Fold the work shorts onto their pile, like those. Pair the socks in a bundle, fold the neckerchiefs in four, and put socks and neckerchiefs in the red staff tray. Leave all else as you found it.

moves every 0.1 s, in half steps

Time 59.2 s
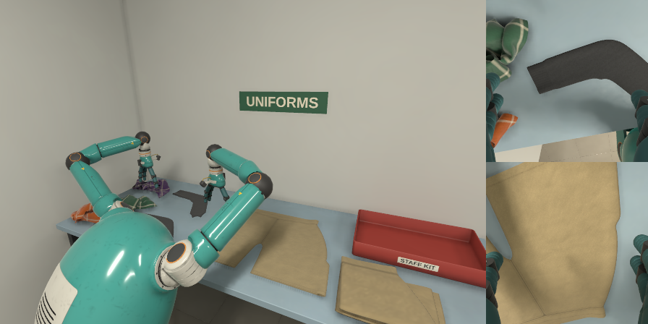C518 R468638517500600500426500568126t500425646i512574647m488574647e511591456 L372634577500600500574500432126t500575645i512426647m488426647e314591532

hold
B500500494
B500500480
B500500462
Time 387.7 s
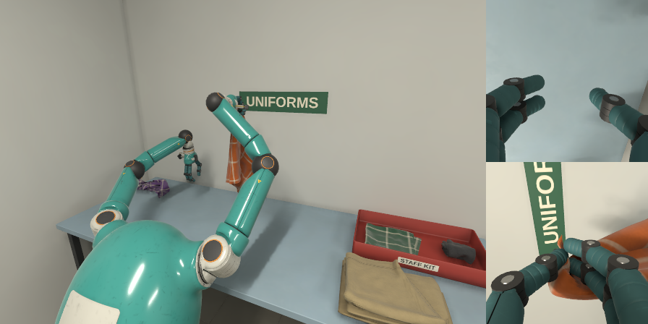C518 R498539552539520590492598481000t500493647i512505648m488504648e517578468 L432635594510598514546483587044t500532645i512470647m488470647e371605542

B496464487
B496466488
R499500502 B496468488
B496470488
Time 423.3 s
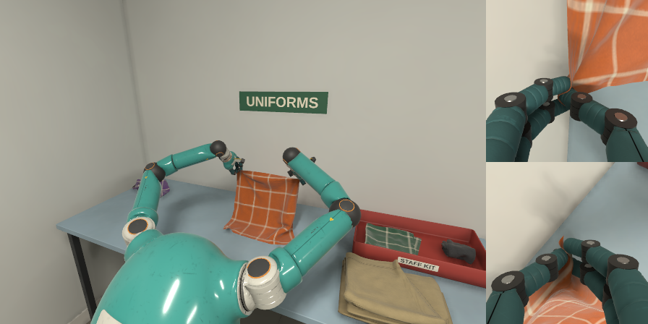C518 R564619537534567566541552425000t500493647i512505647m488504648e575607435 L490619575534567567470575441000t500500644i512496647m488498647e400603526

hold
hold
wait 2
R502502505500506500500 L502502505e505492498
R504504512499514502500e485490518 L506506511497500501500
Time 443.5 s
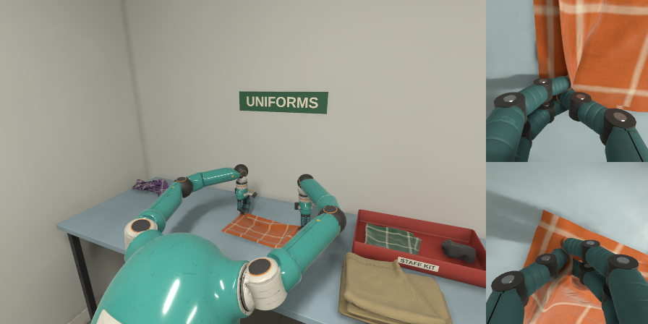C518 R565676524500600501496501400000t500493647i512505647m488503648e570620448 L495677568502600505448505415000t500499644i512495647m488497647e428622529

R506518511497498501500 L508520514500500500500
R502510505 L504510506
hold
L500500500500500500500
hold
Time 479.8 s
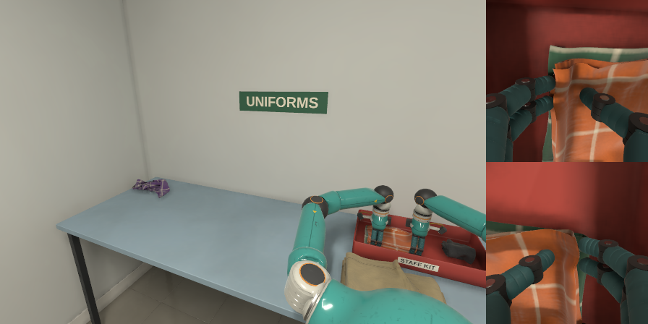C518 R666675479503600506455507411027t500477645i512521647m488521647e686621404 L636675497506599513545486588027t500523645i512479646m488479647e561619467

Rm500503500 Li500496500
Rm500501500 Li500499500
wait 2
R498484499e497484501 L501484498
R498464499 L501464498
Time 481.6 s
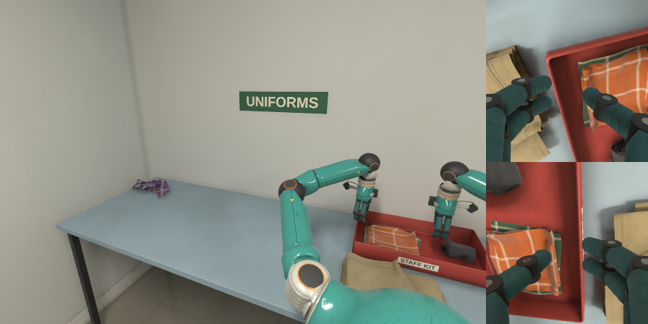C518 R668638457508599515455517412030t500475646i512523647m488523647e699602386 L614638488508598516566483574030t500525646i512477646m488477647e539602465

R503494486 L486494497e484492496
L496500500
hold
hold
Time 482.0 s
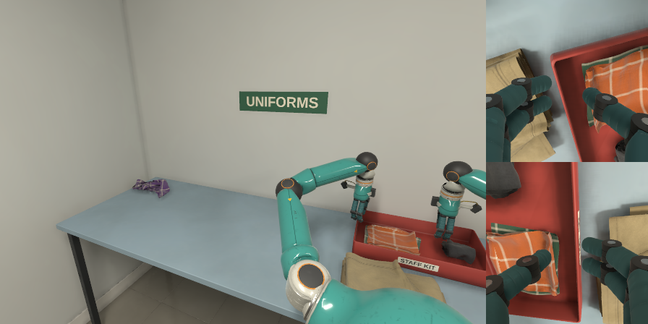C518 R668637456508598515456517412030t500475646i512523647m488523647e700602385 L612637487508599515567484573030t500525646i512477646m488477647e537601465

L500500500
hold
B500501500
B500502500
B500504500
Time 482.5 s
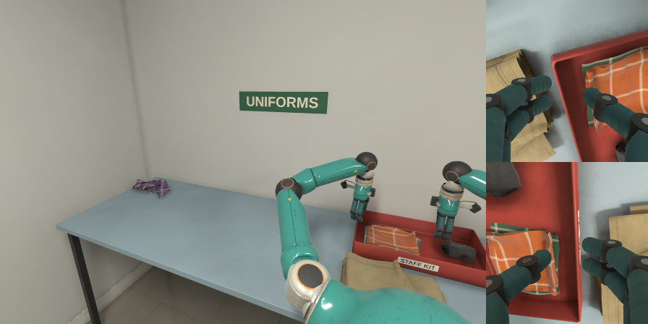C518 R668637456508598515456517412030t500475646i512523647m488523647e699602385 L612637488508599515567484573030t500525646i512477646m488477647e537601465

B500505500
B500507500
B500508500
B500510500
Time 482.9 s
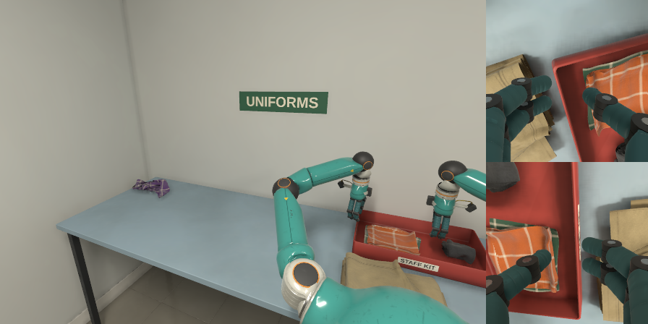C518 R665637457508598515456517412030t500475646i512523647m488523647e697602386 L609637489508599515567484573030t500525646i512477646m488477647e534601466

B500511500
B499513500
B499514500
B500516500
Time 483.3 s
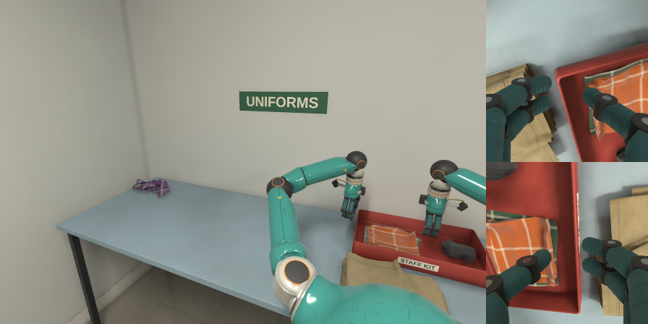C518 R660637460508598515456517412030t500475646i512523647m488523647e692602388 L603637491508599515567484573030t500525646i512477646m488477647e529601469

B500517500
B500519500
B499520501
B499521501
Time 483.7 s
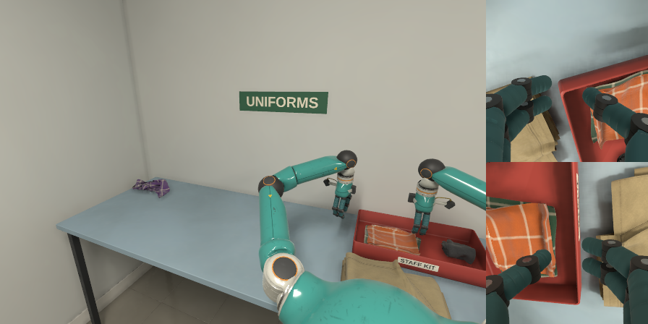C518 R652637464508598515456517412030t500475646i512523647m488523647e684602392 L596637495508599515566484573030t500525646i512477646m488477647e522601472

B500522500
B500524500
B500525500
B499526500
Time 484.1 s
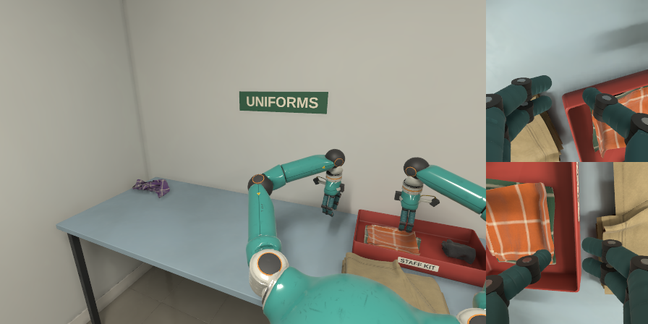C518 R643637468508598515456517412030t500475646i512523647m488523647e675602397 L586637500508599515566484573030t500525646i512477646m488477647e513601477

B499527500
B499529500
B500530500
B500531501
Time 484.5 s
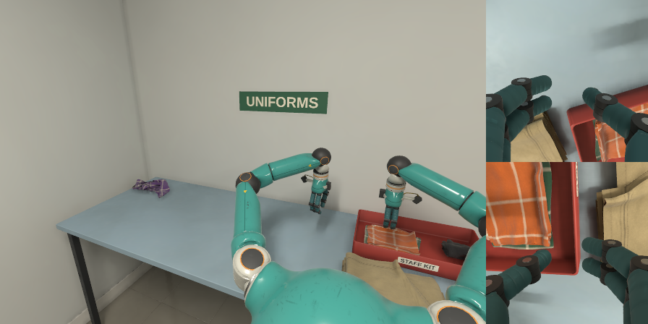C518 R631637474508598515456517412030t500475646i512523647m488523647e664602402 L575637506508599515566484573030t500525646i512477646m488477647e502601482

B499531501
B499532500
B499534500
B499535500
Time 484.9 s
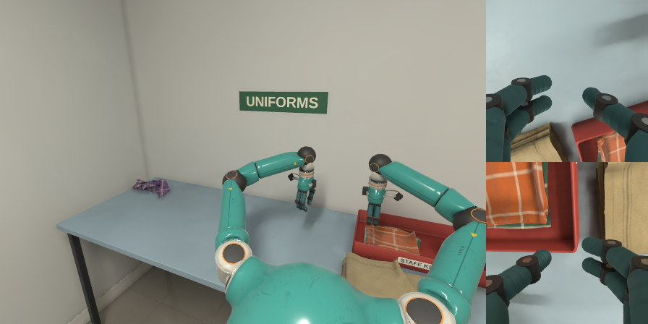C518 R618637480508598515456517412030t500475646i512523647m488523647e651602408 L562637512508599515566484573030t500525646i512477646m488477647e489601488

B500535500
B500536500
B499537501
B499537501
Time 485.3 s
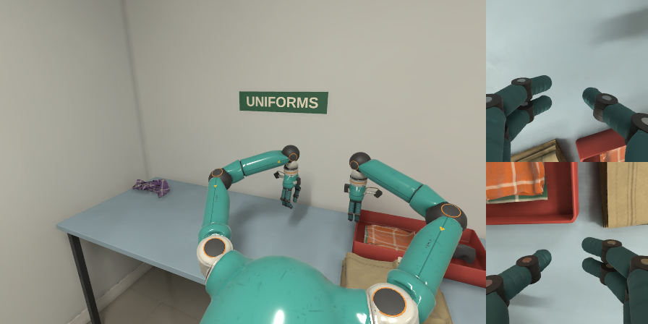C518 R604637487508598515456517412030t500475646i512523647m488523647e637602415 L547637519508599515566484573030t500525646i512477646m488477647e474601495

B499538500
B499539500
B499539500
B499539500
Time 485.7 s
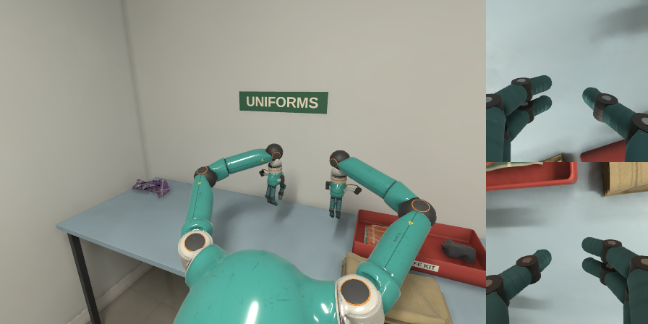C518 R588637494508598515456517412030t500475646i512523647m488523647e622602423 L532637526508599515566484573030t500525646i512477646m488477647e459601502

B500540500
B500541501
B499541501
B499541500
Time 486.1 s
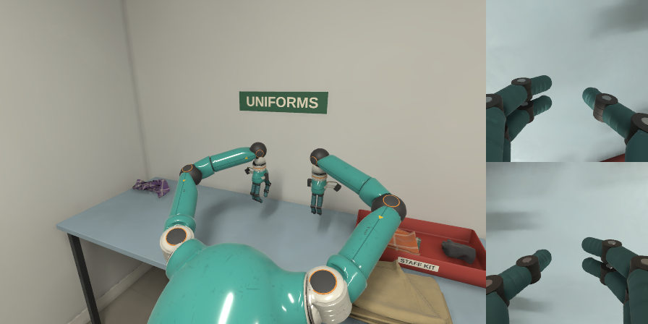C518 R572637502508598515456517412030t500475646i512523647m488523647e606602431 L516637534508599515566484573030t500525646i512477646m488477647e443601510

B499541500
B499541500
B499541501
B499541501
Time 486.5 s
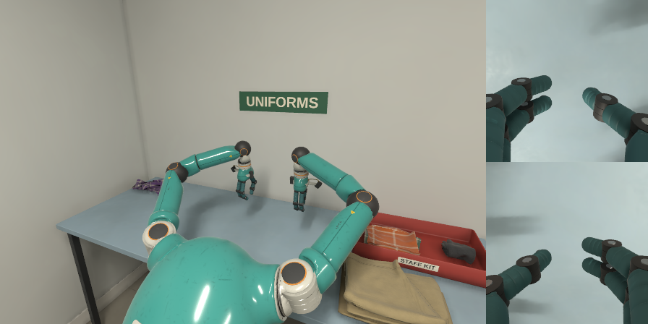C518 R556637510508598515456517412030t500475646i512523647m488523647e590602438 L499637542508599515566484573030t500525646i512477646m488477647e427601517

B499541500
B499541500
B499541500
B500541501
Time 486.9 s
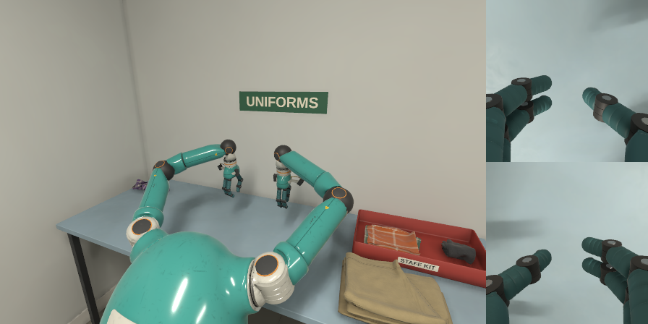C518 R540637518508598515456517412030t500475646i512523647m488523647e574602446 L483637549508599515566484573030t500525646i512477646m488477647e411601525

B500541500
B499540500
B499539500
B499539501
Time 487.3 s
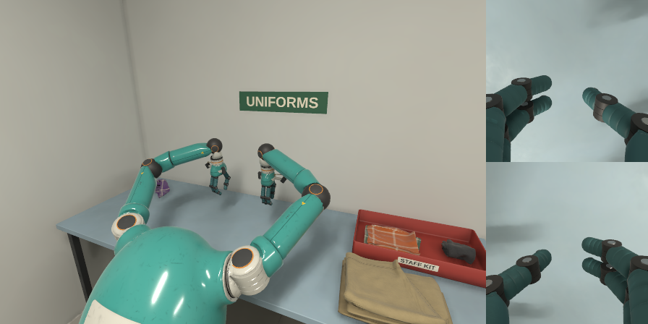C518 R524637525508598515456517412030t500475646i512523647m488523647e558602454 L467637557508599515566484573030t500525646i512477646m488477647e395601533

B499539501
B499539500
B499538500
B499537500
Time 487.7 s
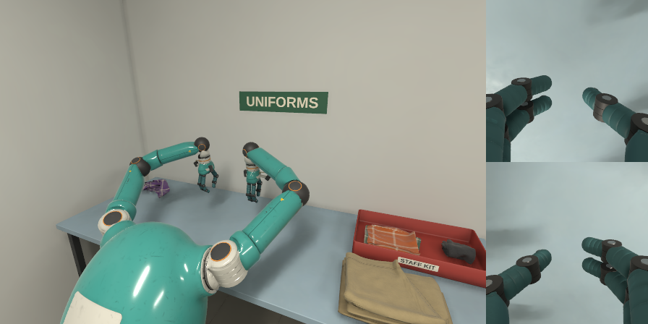C518 R508637533508598515456517412030t500475646i512523647m488523647e542602461 L452637564508599515566484573030t500525646i512477646m488477647e379601540

B500536500
B500535500
B499534501
B499534501
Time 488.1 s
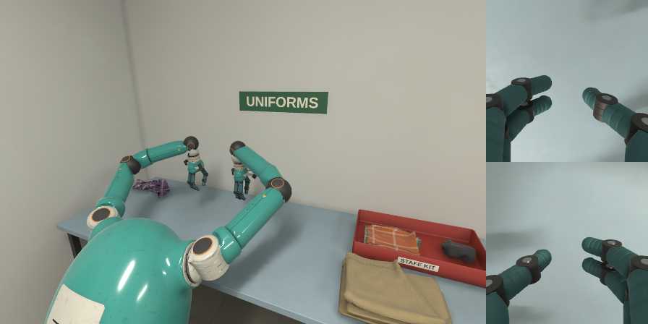C518 R495637539508598515457517412030t500475646i512523647m488523647e528602468 L438637571507599515566484574030t500525646i512477646m488477647e365601546

B499533500
B500532500
B500531500
B499530500
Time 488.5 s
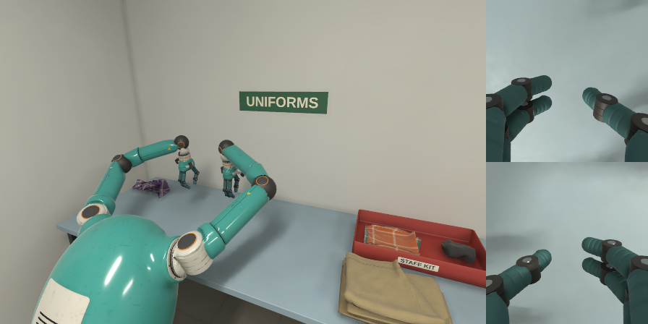C518 R482637546508598515457517412030t500475646i512523647m488523647e516602474 L426637577507599515566484574030t500525646i512477646m488477647e352601552

B499529500
B499528501
B500527501
B500525500
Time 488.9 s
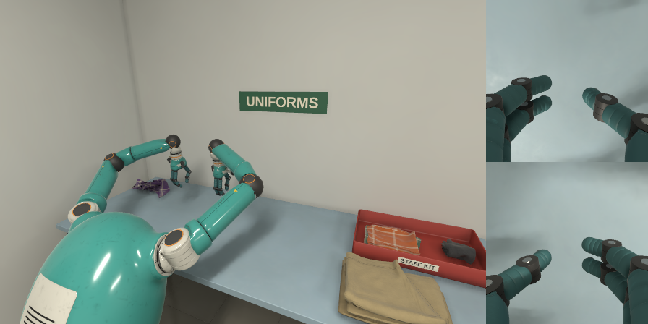C518 R472637550508598515457517412030t500475646i512523647m488523647e504602480 L415637581508599515566484574030t500525646i512477646m488477647e341601558

B500524500
B499523500
B499521500
B500520500
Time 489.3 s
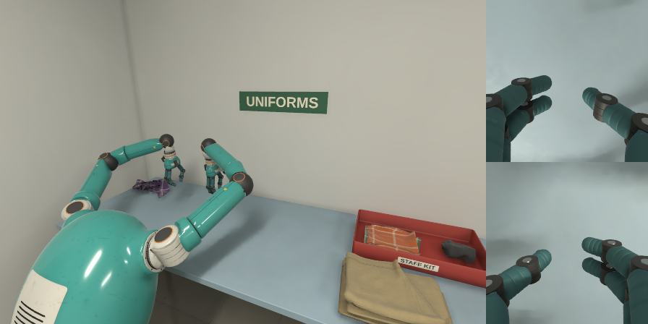C518 R463637554508598515457517412030t500475646i512523647m488523647e495602484 L406637585508599515566484574030t500525646i512477646m488477647e332601562

B500519500
B500518500
B499516500
B499514500
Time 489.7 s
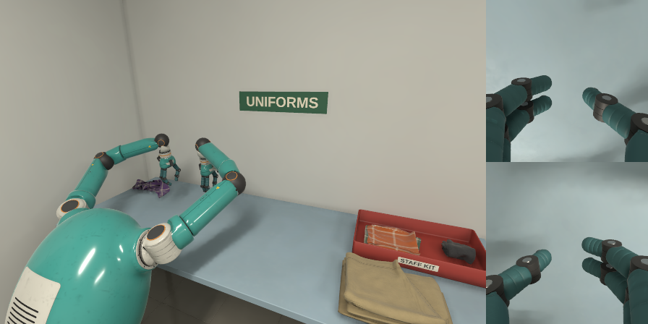C518 R456637558508598515457517412030t500475646i512523647m488523647e488602487 L399637589508599515566484574030t500525646i512477646m488477647e325601565

B500513500
B500512500
B500510500
B500509501
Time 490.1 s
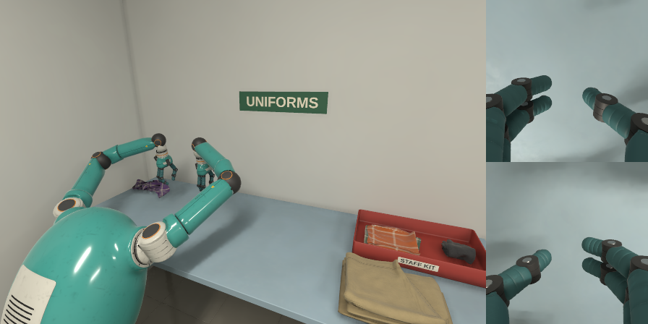C518 R451637560508598515457517412030t500475646i512523647m488523647e484602489 L394637591508599515566484574030t500525646i512477646m488477647e320601567

B500507501
B500506500
B500504500
B500503500
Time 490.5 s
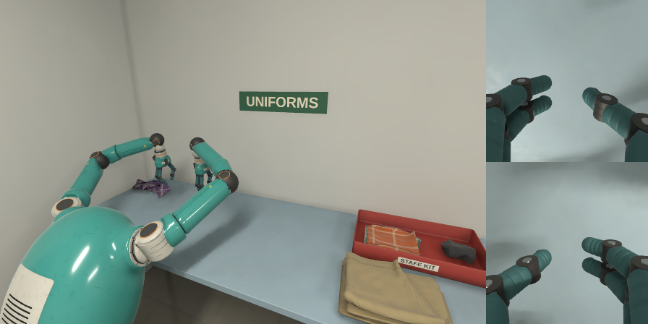C518 R449637561508598515457517411030t500475646i512523647m488523647e481602491 L392637592508599515566484574030t500525646i512477646m488477647e318601568

hold
hold
hold
L490506513499506502500
L479512531499514502500
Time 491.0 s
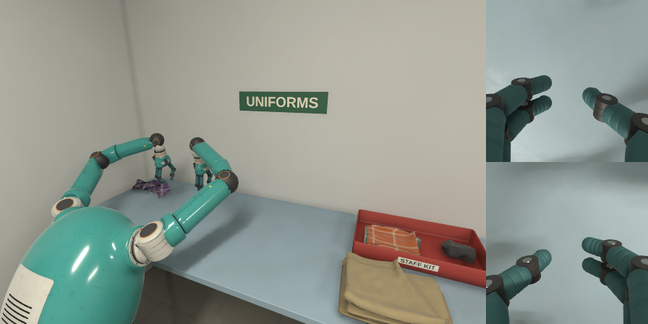C518 R449637561508598515457517412030t500475646i512523647m488523647e481602491 L391638593507599515567484573030t500525646i512477646m488477647e317601569

L466520547497524503500
L460526557496530505500
L459532561498532506500
L459534559498532506500
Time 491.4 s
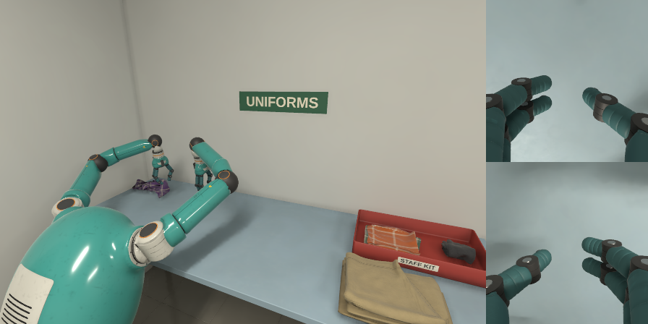C518 R449637561508598515457517411030t500475646i512523647m488523647e481602491 L384642603507599511579488560030t500525646i512477646m488477647e313606570

L460536557497532507500
L464538554497532507500
L467542551496534505500
L468542550496534505500
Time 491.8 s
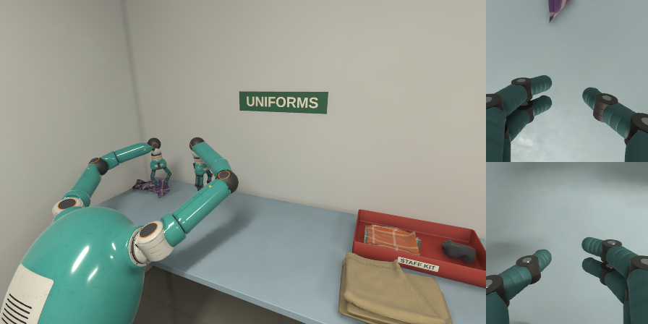C518 R449637561508598515457517412030t500475646i512523647m488523647e481602491 L375652617504600506593494537030t500525646i512477646m488477647e313611572

L470544548498532506500
L471544547498532506500
L474548544497532503500
L476550540497532503500
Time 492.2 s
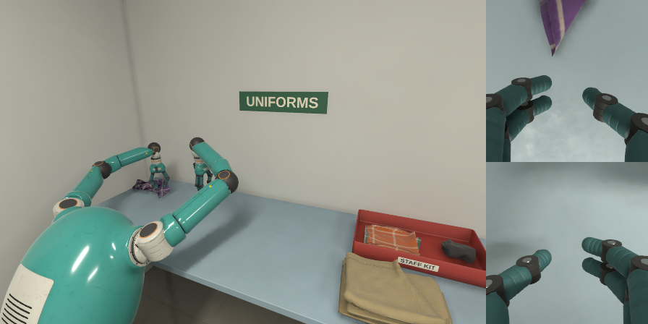C518 R449637561508598515457517412030t500475646i512523647m488523647e481602491 L368661626502600502599498514030t500525646i512477646m488477647e315616573

L480548535497530503500
L482544529499526502500
L489534522499520502500
L492522514499514502500
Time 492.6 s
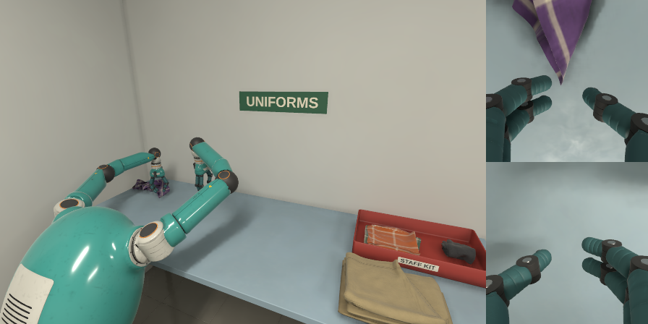C518 R449637561508598515457517412030t500475646i512523647m488523647e481602491 L364671633500600500600500494030t500525646i512477646m488477647e318621574

L497512507
hold
hold
hold
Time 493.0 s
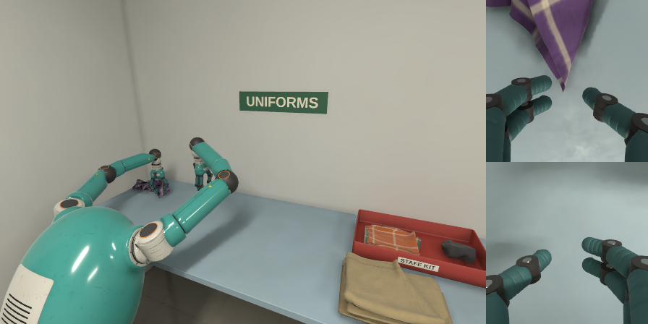C518 R449637561508598515457517411030t500475646i512523647m488523647e481602491 L364672634500600500600500491030t500525646i512477646m488477647e319622575

L496526500500490500500
L493550502498482499500
L495540502498486499500
hold
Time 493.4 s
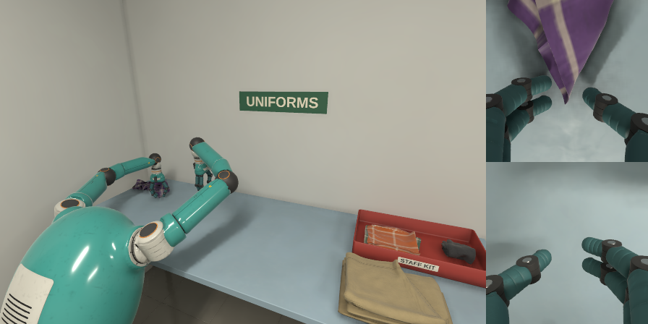C518 R449637561508598515457517411030t500475646i512523647m488523647e481602491 L363680634500600499600500500030t500525646i512477646m488477647e318625575

hold
hold
L500502500
L500504500
L500504500
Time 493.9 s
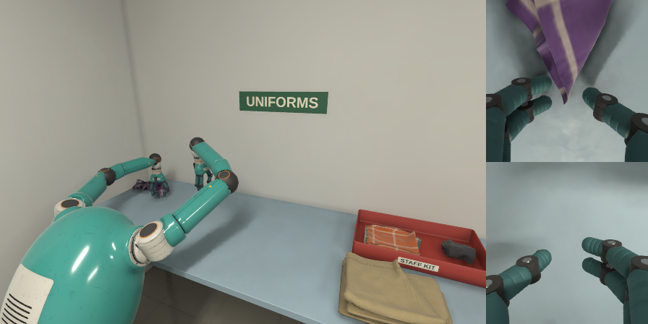C518 R449637561508598515457517411030t500475646i512523647m488523647e481602491 L363680634500600499600500500030t500525646i512477646m488477647e318625575

L500506500
L500506500
L500506500
L500506500
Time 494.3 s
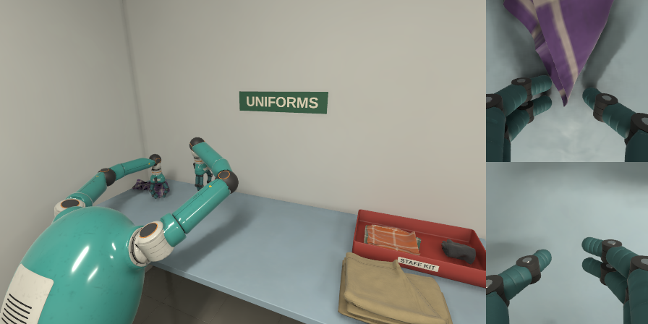C518 R449637561508598515457517412030t500475646i512523647m488523647e481602491 L363681634500600499600500500030t500525646i512477646m488477647e318626575

L500508500
L500506500
hold
Lt500499500
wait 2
Lt500495500i500505500m500505500
hold
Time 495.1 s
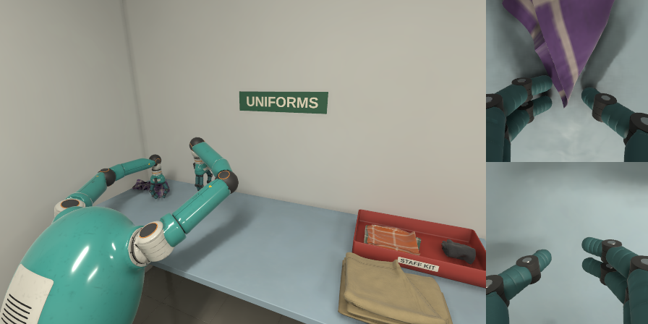C518 R449637561508598515457517412030t500475646i512523647m488523647e481602491 L363681634500600500600500500029t500523646i512477646m488477647e318626575

L500508500t500495500
L500508500500500500500t500495500i500504500m500505500
L497506501t500495500i500504500m500505500
Lt500495500i500504500
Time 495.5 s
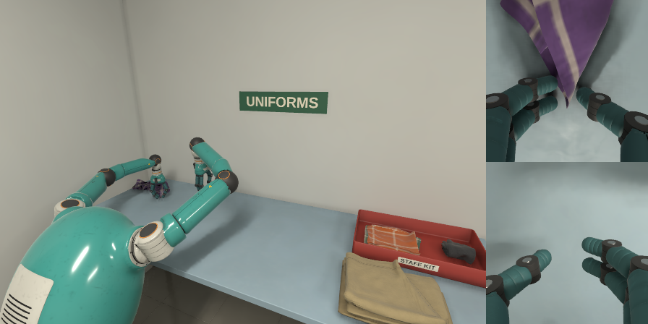C518 R449637561508598515457517412030t500475646i512523647m488523647e481602491 L363681634500600500600500500016t500517646i512483646m488484646e318626575

Lt500495500i500504500m500505500
Lt500495500i500504500m500505500
L496508499t500494500i500504500m500505500
Lt500494500i500504500m500505500
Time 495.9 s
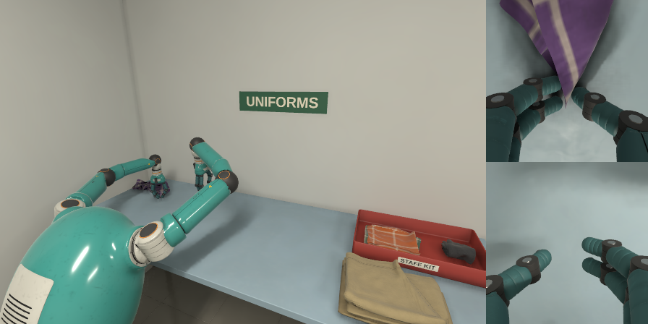C518 R449637561508598515457517412030t500475646i512523647m488523647e481602491 L363681634501600500600499500007t500512646i512488646m488489647e317626575

Lt500495500i500504500m500505500
L497506501t500494500i500505500m500505500
Lt500494500i500505500m500505500
Lt500495500i500505500m500505500
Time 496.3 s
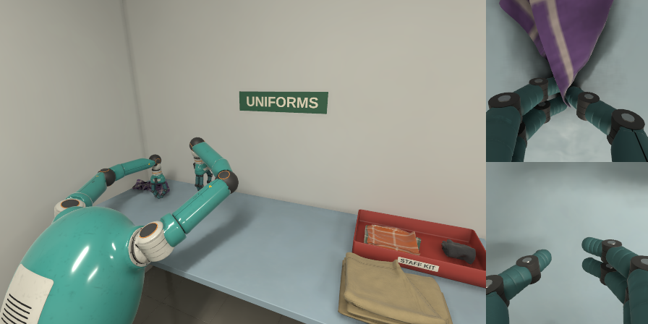C518 R449637561508598515457517412030t500475646i512523647m488523647e481602491 L364681634501600500600499500000t500507646i512492647m488494647e318626575

L496508500t500494500i500505500m500505500
Li500506499m500506499
L496508500t500498499i500507499
Lt500494497i500504498
L496508500t500488495i500508497m500509496
Lt500483492i500511495m500512494
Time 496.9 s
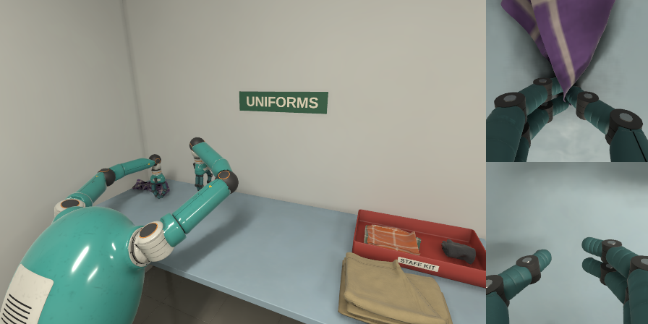C518 R449637561508598515457517412030t500475646i512523647m488523647e481602491 L363681634501600500600499500000t500507647i512495647m488495648e317626575

Lt500482492i500512495m500513494
Li500512494
Lt500484492
hold
hold
hold
L497508501
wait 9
L497506501
hold
hold
L496488499502502501500
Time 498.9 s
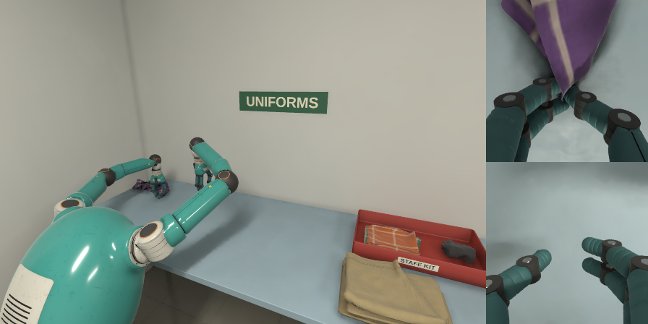C518 R449637561508598515457517412030t500475646i512523647m488523647e481602491 L363681634500600500600500500000t500505646i512495647m488496647e318626575

L500466496504506500500
L503438493507512498500
L504422491510518497500
L507420488512522498500
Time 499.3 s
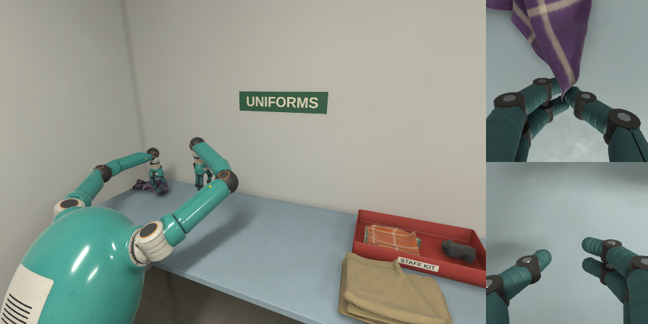C518 R449637561508598515457517411030t500475646i512523647m488523647e481602491 L364670633502600505600499492000t500505646i512495647m488496648e314620574

L510424487513526499500
L513430484515528500500
L515434482515528500500
L516436481515530500500
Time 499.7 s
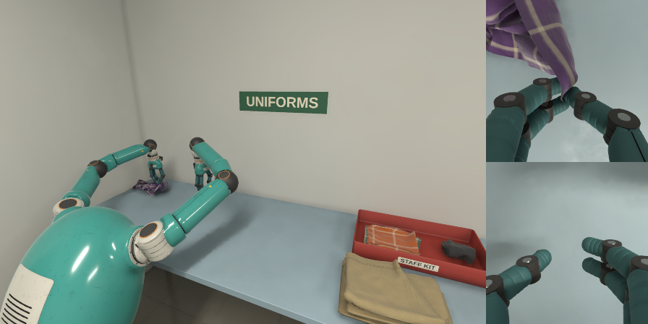C518 R449637561508598515457517412030t500475646i512523647m488523647e481602491 L367652629505599516595501469000t500505646i512495647m488496648e310614572

L515442482513528499500
L511464489509516499500
hold
hold
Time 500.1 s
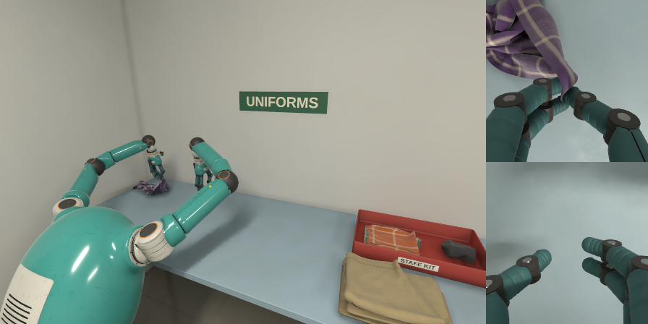C518 R449637561508598515457517412030t500475646i512523647m488523647e481602491 L369646627507597521591502459000t500505646i512495647m488496648e308610571

hold
hold
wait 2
R501498496503502503500t500497500i500503500m500503500 L510474491507514498500
R502496494508502507500 L520446482514526497500
